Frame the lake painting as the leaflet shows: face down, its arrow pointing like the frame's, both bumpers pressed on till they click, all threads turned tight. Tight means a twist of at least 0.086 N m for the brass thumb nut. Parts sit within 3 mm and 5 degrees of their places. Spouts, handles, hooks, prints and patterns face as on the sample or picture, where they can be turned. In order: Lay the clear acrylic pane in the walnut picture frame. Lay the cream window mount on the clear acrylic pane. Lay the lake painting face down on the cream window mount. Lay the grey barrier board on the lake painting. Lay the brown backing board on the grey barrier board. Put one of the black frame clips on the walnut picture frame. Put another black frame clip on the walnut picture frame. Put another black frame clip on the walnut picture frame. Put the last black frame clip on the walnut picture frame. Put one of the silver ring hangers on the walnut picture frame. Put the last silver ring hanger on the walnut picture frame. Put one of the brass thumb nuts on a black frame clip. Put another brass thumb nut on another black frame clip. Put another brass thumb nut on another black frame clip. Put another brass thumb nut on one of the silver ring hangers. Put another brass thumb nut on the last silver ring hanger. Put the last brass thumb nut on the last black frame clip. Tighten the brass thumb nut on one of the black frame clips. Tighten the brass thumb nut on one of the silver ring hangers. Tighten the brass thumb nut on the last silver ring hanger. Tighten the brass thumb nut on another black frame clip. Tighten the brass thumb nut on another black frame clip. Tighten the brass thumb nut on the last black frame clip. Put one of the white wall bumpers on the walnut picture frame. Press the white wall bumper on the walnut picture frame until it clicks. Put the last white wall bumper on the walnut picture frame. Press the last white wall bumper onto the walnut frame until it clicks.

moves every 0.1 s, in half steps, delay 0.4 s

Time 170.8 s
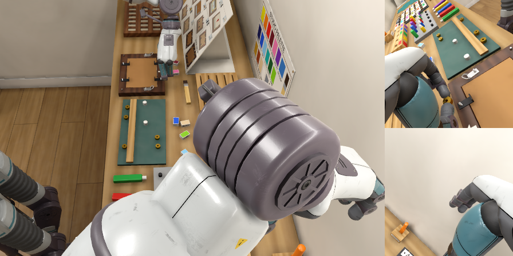C549 R539610311500600500594500533119t521486652i530630654m506630655e444627249 L482736513500600498495502600002t524458632i527427635m509445581e388634562

L494504501
L487506501
L484506501
L484506501
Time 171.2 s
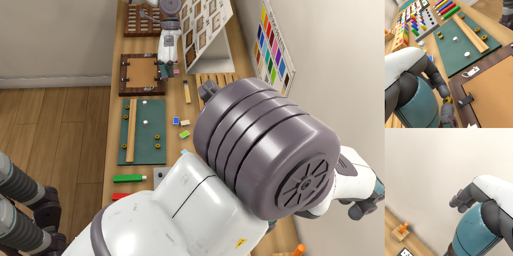C549 R539610311500600500594500533119t521486652i530630654m506630655e444626249 L482736513500600498495502600002t524458632i527427635m509445581e388634562

L488506500
L494506499
L499504498
L500506500
